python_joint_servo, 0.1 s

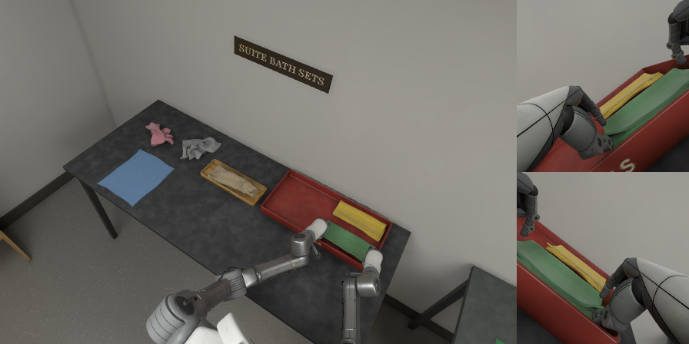R joints 34 10 -21 61 -13 -26 37, 847 -157 49, 51 7 -86, 85 12 51, 12, tips 15 31 134, 16 71 136, 7 48 79, -11 44 68. L joints 39 7 -33 54 -27 -27 60, 848 64 49, 51 -7 -86, -85 12 -51, 12, tips 15 -31 134, 17 -72 136, 7 -48 79, -11 -43 69. Torso joints 781. Base. Camera -39 -60 1433, 56 32 -77, 56 -83 6
right.servo_j([0.596, 0.170, -0.371, 1.067, -0.219, -0.445, 0.654])
right.gripper.move(0.012)
right.move_thumb(0.015, 0.031, 0.134)
right.move_index(0.016, 0.071, 0.136)
right.move_middle(0.007, 0.048, 0.079)
right.move_ring(-0.011, 0.044, 0.068)
left.servo_j([0.684, 0.119, -0.568, 0.935, -0.472, -0.472, 1.055])
left.gripper.move(0.012)
left.move_thumb(0.015, -0.031, 0.134)
left.move_index(0.017, -0.072, 0.136)
left.move_middle(0.007, -0.048, 0.079)
left.move_ring(-0.011, -0.043, 0.069)
torso.move(0.781)
base.move(0.000, 0.000, 0.000)

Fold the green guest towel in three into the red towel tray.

right.servo_j([0.588, 0.176, -0.376, 1.091, -0.213, -0.459, 0.651])
right.gripper.move(0.016)
right.move_thumb(0.015, 0.028, 0.134)
right.move_index(0.016, 0.073, 0.136)
right.move_middle(0.007, 0.047, 0.080)
right.move_ring(-0.011, 0.043, 0.072)
left.servo_j([0.680, 0.125, -0.573, 0.955, -0.457, -0.485, 1.045])
left.gripper.move(0.016)
left.move_thumb(0.015, -0.028, 0.134)
left.move_index(0.017, -0.073, 0.136)
left.move_middle(0.007, -0.047, 0.080)
left.move_ring(-0.011, -0.043, 0.071)
